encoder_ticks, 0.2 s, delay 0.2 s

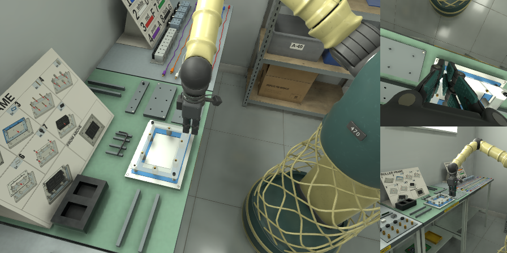R joints 128 49 44 121 104 65 90, 623 -236 926, -1 0 -100, 51 86 0, 8. Torso joints 605. Base. Camera 843 234 1568, -26 -57 -77, -94 34 6
3499,2604,2551,3428,3233,2792,3073,8,605,0,0,2048

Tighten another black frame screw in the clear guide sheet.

3501,2603,2548,3428,3231,2787,3101,0,605,0,0,2048
